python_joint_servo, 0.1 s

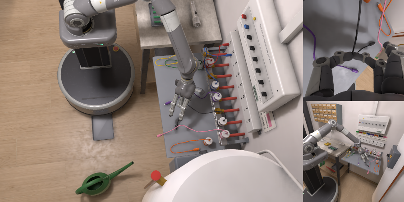R joints -91 59 -48 90 22 35 74, 506 523 66, 47 2 -88, 66 -67 34, 0, tips 0 -13 158, 30 94 176, 0 7 161, -30 95 176. Torso joints 736. Base. Camera 955 190 1597, -30 9 -95, 11 99 6
arm.servo_j([-1.586, 1.033, -0.840, 1.579, 0.377, 0.604, 1.296])
arm.gripper.move(0.000)
arm.move_thumb(0.000, -0.013, 0.158)
arm.move_index(0.030, 0.094, 0.176)
arm.move_middle(0.000, 0.007, 0.161)
arm.move_ring(-0.030, 0.095, 0.176)
torso.move(0.736)
base.move(0.000, 0.000, 0.000)

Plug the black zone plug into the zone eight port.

arm.servo_j([-1.598, 0.981, -0.812, 1.680, 0.489, 0.432, 1.347])
arm.move_thumb(0.000, -0.007, 0.155)
arm.move_index(0.030, 0.094, 0.177)
arm.move_middle(0.000, -0.004, 0.154)
arm.move_ring(-0.030, 0.094, 0.176)
